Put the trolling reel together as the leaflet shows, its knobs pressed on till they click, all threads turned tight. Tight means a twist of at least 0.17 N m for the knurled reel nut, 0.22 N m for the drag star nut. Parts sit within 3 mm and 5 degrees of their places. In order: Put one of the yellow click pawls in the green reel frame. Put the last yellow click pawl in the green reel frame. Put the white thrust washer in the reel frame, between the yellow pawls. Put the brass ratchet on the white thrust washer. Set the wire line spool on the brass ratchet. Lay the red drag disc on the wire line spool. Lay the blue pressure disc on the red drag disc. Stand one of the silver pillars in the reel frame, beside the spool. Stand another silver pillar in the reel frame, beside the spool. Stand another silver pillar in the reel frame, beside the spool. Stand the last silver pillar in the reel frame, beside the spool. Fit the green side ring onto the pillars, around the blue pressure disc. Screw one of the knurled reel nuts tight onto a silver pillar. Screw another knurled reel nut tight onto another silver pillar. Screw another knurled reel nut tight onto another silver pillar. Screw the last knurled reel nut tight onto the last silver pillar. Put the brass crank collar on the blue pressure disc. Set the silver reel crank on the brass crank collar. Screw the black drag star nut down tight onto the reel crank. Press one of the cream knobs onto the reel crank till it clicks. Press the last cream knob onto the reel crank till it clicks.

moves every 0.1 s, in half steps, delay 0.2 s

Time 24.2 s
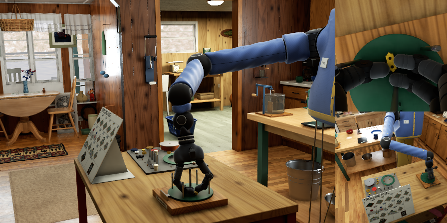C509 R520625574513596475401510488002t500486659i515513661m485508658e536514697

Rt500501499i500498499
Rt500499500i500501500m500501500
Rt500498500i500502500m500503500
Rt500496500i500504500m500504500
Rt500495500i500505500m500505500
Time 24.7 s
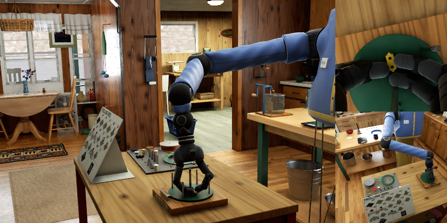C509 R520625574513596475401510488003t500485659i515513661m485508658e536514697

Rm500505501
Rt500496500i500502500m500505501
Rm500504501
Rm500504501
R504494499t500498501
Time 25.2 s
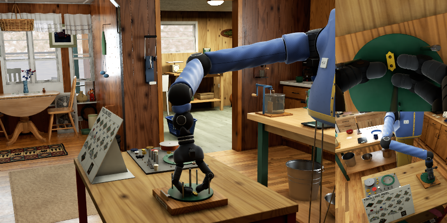C509 R520625574513596475401510488012t500481659i515518661m485512658e536514697

R503476501t500498501
R503452501
R503428501
R502414506t500501500m500499500e495452510
R495406525501496502500t500502500m500498500e496442525
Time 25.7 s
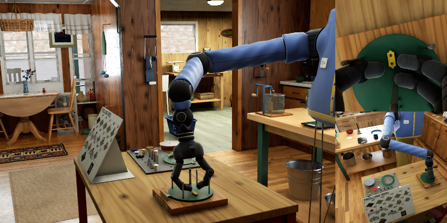C509 R520618574512596475401510488016t500479659i515518661m485517659e536510699

R483408551501494504500t500497500i500505500m500503499e500442545
R470442586500492506500t500488499i500513499m500512498e503458571
R458482612501490508500t500482503i500520506m500522506e512478589
R451506621501490508500t500482511i500523516m500524517e515490593
R451510621503490507500t500485516e519490587
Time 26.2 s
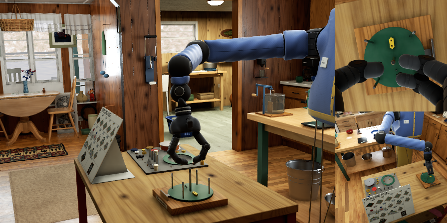C509 R515599588509597476401506484030t500473659i515525661m485525659e537498715

R453514620503488509500t500491511e524498587
R453508620502488510500t500496505e524492587
R455514621502490510500m500500501e528494586
R453506622502490510500
R453508622503488509500t500499500
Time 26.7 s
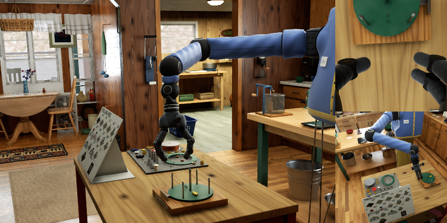C509 R501603621504597477404498474069t500454676i515546676m485545676e544495739

R453512620503488509500
R453512620504490511500e531494567
R453510622504490511500e534490564
R453508620503490509500e532496558
R453508620503490509500e533500554
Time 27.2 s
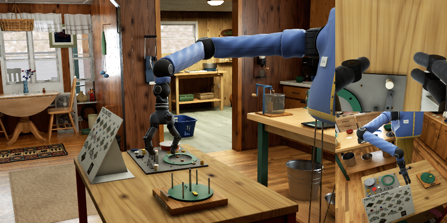C509 R488606654498598479407490464070t500453675i515546677m485545677e553493759

R453510620504488511500e532502552
R455510621504488511500e533498548
R455508621503490509500e529500545
R453508620503490509500e527504537
R453510620504490511500e525502533
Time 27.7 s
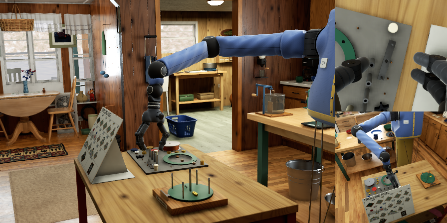C509 R475609687492598481413484454070t500453675i515546677m485545677e562492773

R453510620504490511500
R453508622506490511500
R455508621506490511500
R455508619506490511500e511506513
R458512610505490509500e501506504
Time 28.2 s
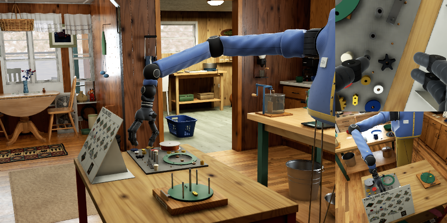C509 R462613720486598483420479445070t500453675i515546677m485545677e569493781

R469520578503492507500e496514500
R484526542
R497518516
R503506501503500501500
hold
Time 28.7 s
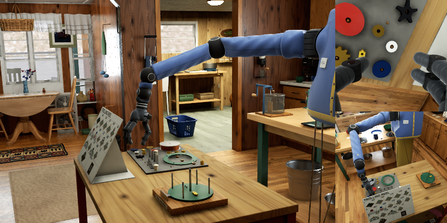C509 R453619741482597484425476439070t500453675i515546677m485545677e569495782

hold
hold
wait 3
R501494497
hold
hold
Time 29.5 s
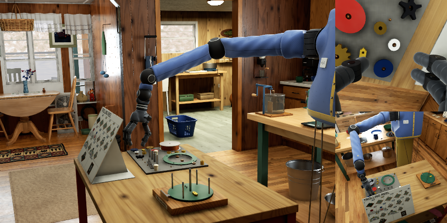C509 R454619741482597485425476439070t500453675i515546677m485545677e569495782

hold
R506510498
R507522497
R505524496
R503516497
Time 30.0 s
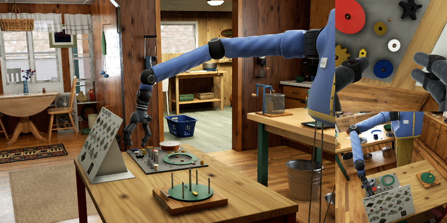C509 R454621741482597485425476439070t500453675i515546677m485545677e569496782

R504508499
hold
R499506509
R496506518t500498501
R497504527t500497501
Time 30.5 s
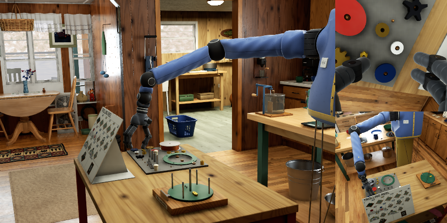C509 R454623742482597485425477438068t500455675i515546677m485545677e568497781

R498504529t500495501
R502504529
R505504526t500493501
R506504517
Rt500492501
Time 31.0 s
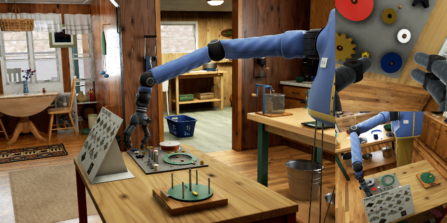C509 R453623748482597485425477439066t500457675i515546677m485545677e569498782

Rt500491501
hold
Rt500492501
Rt500492502
R504502500
R505486502t500492502e503498501
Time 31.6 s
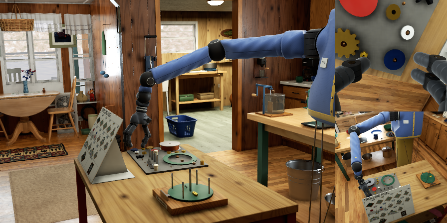C509 R453623749482597485425477438069t500454675i515546677m485545677e569498782

R509470507498500501500t500500496i500496494m500496494e505488507
R524476523497502491500t500511489i500488484m500488484e497490497
R541498540497502480500t500512488i500488485m500489485
R535516538497500480500t500513487i500490490m500490490
R527524526499500485500t500509492i500491497m500491497
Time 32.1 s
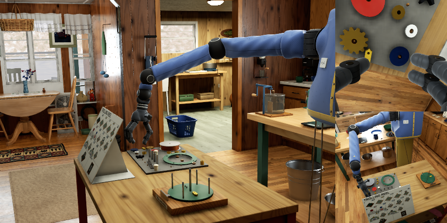C509 R457620754488598484423481440053t500459667i515534663m485534663e570495783

R513514512i500489499m500489499
Rt500504498i500488499m500488499
Rt500504500i500495500m500495500
Rt500506500i500496500m500496500
Rt500506500i500498500m500498500
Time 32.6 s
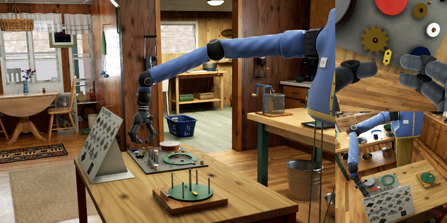C509 R460624758495598483422485440028t500470658i515520660m485520660e568496781

Rt500505500
R504498499t500505500
Rt500505500
Rt500501500i500499500m500499500
Rt500501500
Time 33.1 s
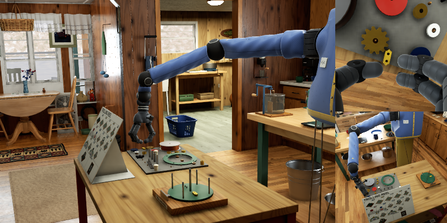C509 R461624758495598483422486440018t500478659i515519660m485519660e568496781

R504498499501502497500
R504504499504504494500t500503498i500498499m500498499
R501510497505506492500t500501500i500499500m500499500
R502514499507508491500t500502500i500500501m500500501
R504518499507506491500i500501501m500501501
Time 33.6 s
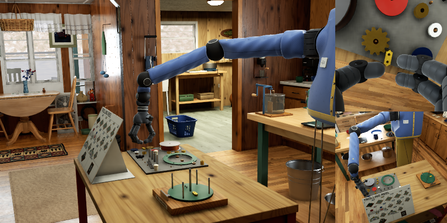C509 R461626758498599485420490441014t500480658i515517659m485517660e566497777

R504524499504504494500
R504524499
R504514499
hold
R504496499
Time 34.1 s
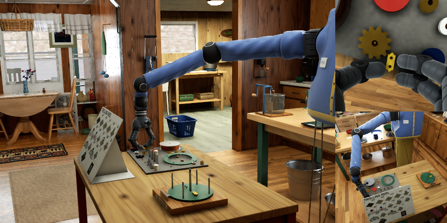C509 R461632758502599488417495444014t500481658i515518660m485518660e562501772

Rt500505500i500495500m500495500
hold
Ri500495499m500494499
Rt500504500i500494499m500494499
Rt500499500i500499500m500495500
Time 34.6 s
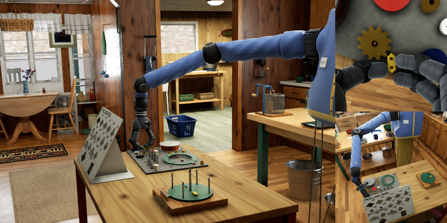C509 R461632758502599488417495444006t500485658i515514660m485513660e562501772

Rt500498500m500495500
Rt500501499i500498499m500501500
Rt500503498i500497498m500500499
hold
Rt500503499
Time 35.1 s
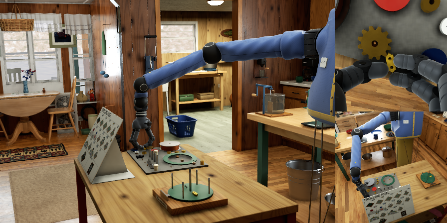C509 R461632758502599488417495444003t500485658i515512660m485509660e562501772

Ri500497499
hold
hold
Ri500496498
R504492499t500503498m500499499
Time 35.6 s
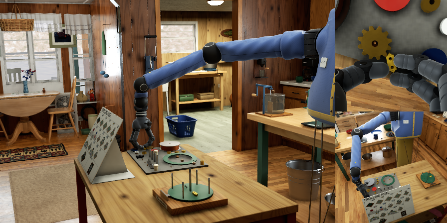C509 R461632758502599488417495444003t500486659i515513661m485509659e562501772

R504484499
R503470497
R505452490501496502500m500499500
R513446465503486503500e501470504
R526456426504466505500e497464497
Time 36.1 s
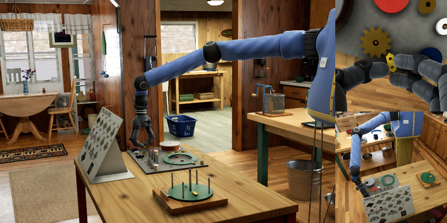C509 R461627758501599488418494443002t500486659i515513660m485508659e563498774

R536470391506450504500t500504498i500495498e491468488
R539476377508442504500e483472478
R542482371508440504500e480478475
R540474372506440504500e477472466
R542476371507440502500e471470457
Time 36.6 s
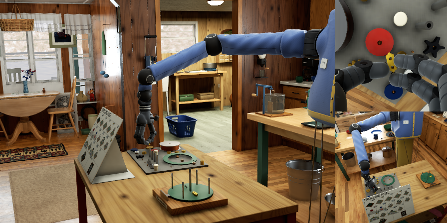C509 R469619732501600495450496414002t500486659i515513661m485508659e563488774

R544480373507440502500e465480447
R542476371507440502500e463478439
R543478373506440500500e463474435
R543480373508440499500e459478424
R541476374508440499500e459476417
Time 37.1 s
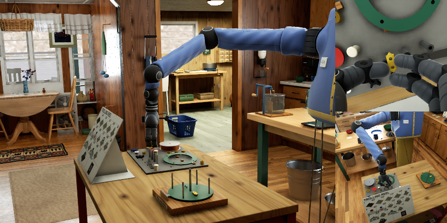C509 R480614698500600501503501400002t500486659i515513661m485508659e555479761

R542478371507440497500e458478409
R544480373507442495500e460480404
R543480373507442495500e464474396
R543480373507440495500
R542478371509440495500
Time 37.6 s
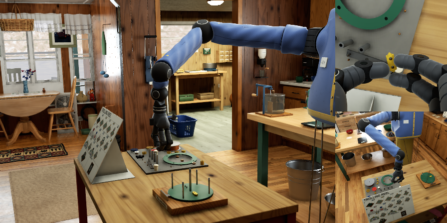C509 R490609665500600509555507417002t500486659i515513661m485508659e545471737

R543478373508442493500e473480380
R543478373508442493500e478476372
R543478373508442493500e484478371
R543480373507442491500e490482365
R543480373509442490500
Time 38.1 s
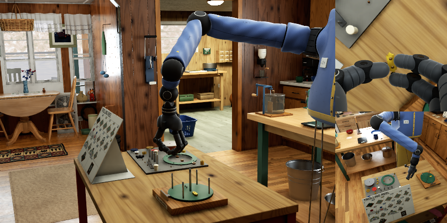C509 R500604631499599516591508459002t500486659i515513661m485508659e538464705

R543480373509440490500
R543480373508442488500
R540488383507446489500
R535506398505454492500e518504382
R526532426504466492500
